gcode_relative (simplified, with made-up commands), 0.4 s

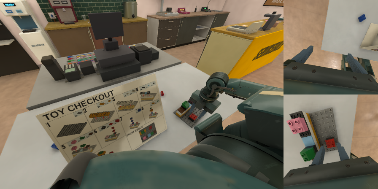R 229 -437 65, 0 0 -100, -98 -17 0, 40. L 262 400 247, 0 0 -100, 0 -100 0, 110. Base. Head -29 45. Camera 101 -39 503, 62 -34 -70, -48 -88 0

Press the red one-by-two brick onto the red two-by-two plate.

T1 G91 G1 X39.9 Y4.0 Z56.3 A0.3 B0.2 C10.8 S28.8
